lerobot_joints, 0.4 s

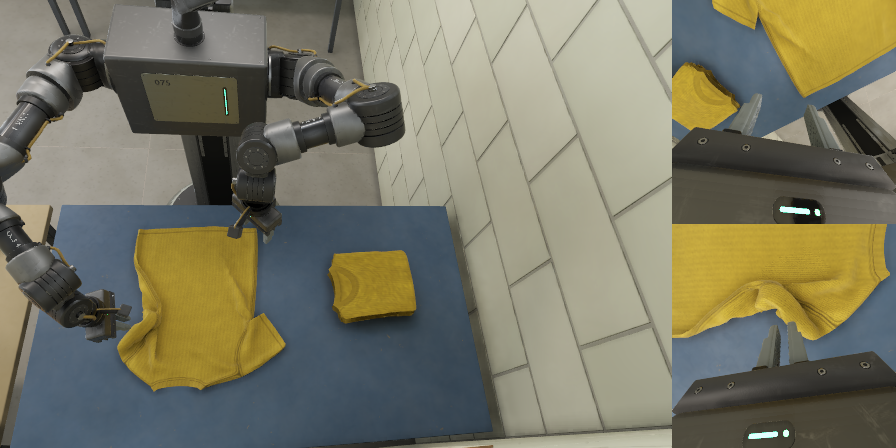R joints 93 24 -112 75 -58 21 44, 605 -175 873, -6 31 -95, 99 17 0, 12. L joints 127 23 -110 120 -69 27 141, 442 154 1082, 0 0 -100, -71 -70 0, 60. Torso joints 724. Base. Camera 926 159 2075, -44 17 -88, 7 99 15
{"right_j1.pos": 93.0, "right_j2.pos": 24.4, "right_j3.pos": -111.6, "right_j4.pos": 74.5, "right_j5.pos": -58.3, "right_j6.pos": 21.5, "right_j7.pos": 44.4, "right_grip.pos": 11, "left_j1.pos": 127.1, "left_j2.pos": 22.9, "left_j3.pos": -109.7, "left_j4.pos": 119.6, "left_j5.pos": -69.2, "left_j6.pos": 27.4, "left_j7.pos": 140.6, "left_grip.pos": 54, "t1.pos": 724.0, "forward.pos": 0.0, "left.pos": 0.0, "turn_left.pos": 0.0}

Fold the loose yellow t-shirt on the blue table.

{"right_j1.pos": 87.8, "right_j2.pos": 26.0, "right_j3.pos": -109.8, "right_j4.pos": 72.6, "right_j5.pos": -53.3, "right_j6.pos": 23.3, "right_j7.pos": 41.9, "right_grip.pos": 0, "left_j1.pos": 127.1, "left_j2.pos": 23.0, "left_j3.pos": -109.7, "left_j4.pos": 119.6, "left_j5.pos": -69.2, "left_j6.pos": 27.4, "left_j7.pos": 140.5, "left_grip.pos": 54, "t1.pos": 724.0, "forward.pos": 0.0, "left.pos": 0.0, "turn_left.pos": 0.0}
